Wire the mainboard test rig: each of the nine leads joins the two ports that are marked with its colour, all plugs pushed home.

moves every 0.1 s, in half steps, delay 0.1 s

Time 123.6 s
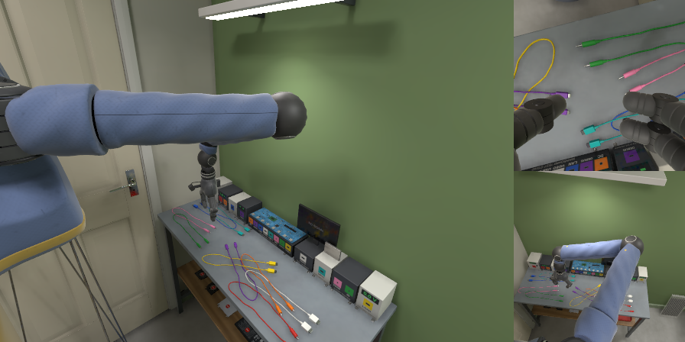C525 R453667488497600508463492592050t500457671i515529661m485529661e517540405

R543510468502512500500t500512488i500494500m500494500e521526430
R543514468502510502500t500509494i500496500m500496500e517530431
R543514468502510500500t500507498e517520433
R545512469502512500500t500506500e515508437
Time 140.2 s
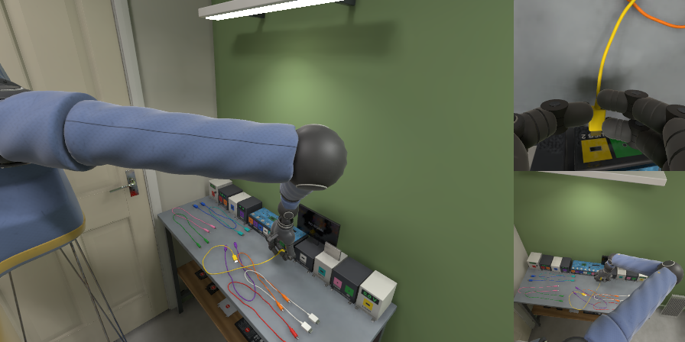C525 R528698459494598520437480575006t500482660i515507663m485514661e525546355

R511492509
R509494509498498498500
R507496507
R507496507
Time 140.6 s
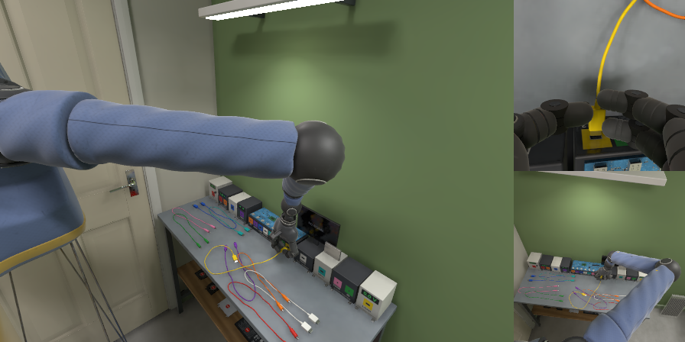C525 R530697461494598518435482574006t500482660i515507663m485514661e525545358

R505496507
R502496504
hold
hold
R506496505t500524484m500480488
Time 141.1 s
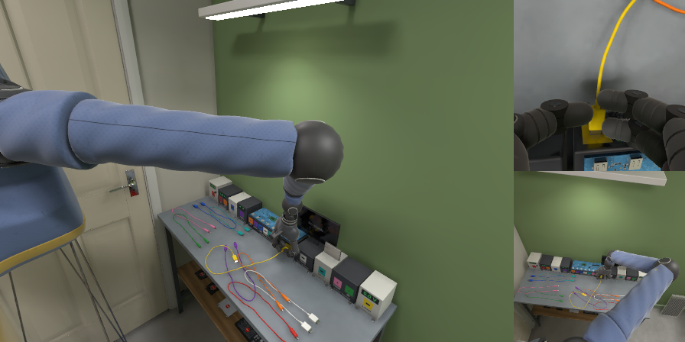C525 R531697462494598518435482574006t500482660i515507663m485514661e525546360

R509496509
R511496511
R511496511
R511496511
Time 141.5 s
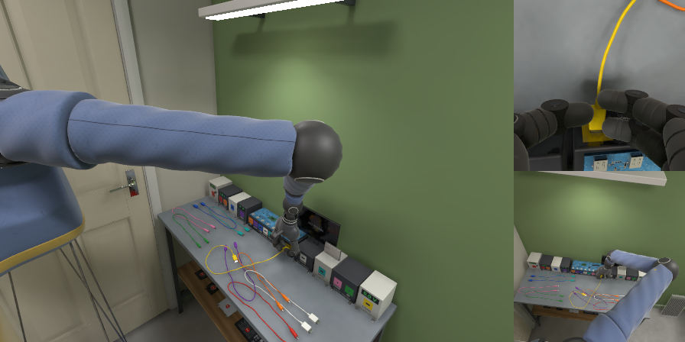C525 R532697462494598518435483574006t500483660i515507664m485514662e525546361

hold
hold
hold
R505496507502500498500
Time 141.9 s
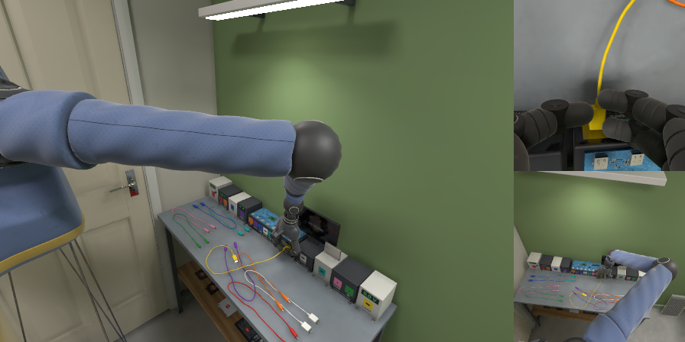C525 R533697463494598518435483574006t500483660i515507664m485514662e525546362

hold
R505496507504502496500
R503496506505502494500
hold
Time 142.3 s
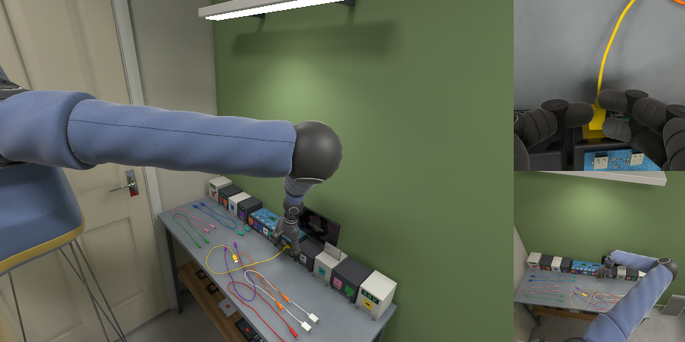C525 R533697463495598519435482574006t500483660i515507664m485514662e525546360

R505496507502500498500
hold
hold
R502496504
R500496500500500500500e500496504
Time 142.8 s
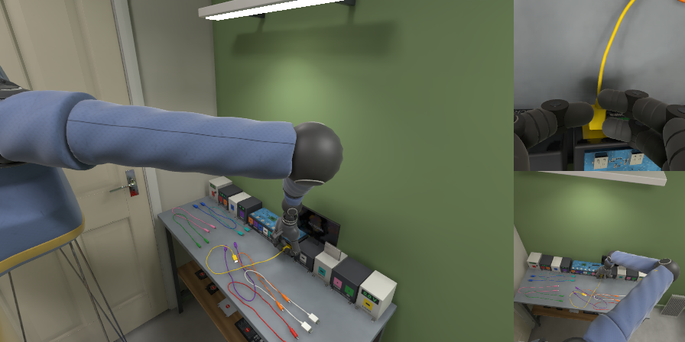C525 R533697463497598520435483574006t500483660i515507664m485514662e525546359

Rt500518488i500486489m500485490
R498496500t500506495i500501495m500497495
Rt500497499i500512497m500505498
Rt500495500i500513497m500506499
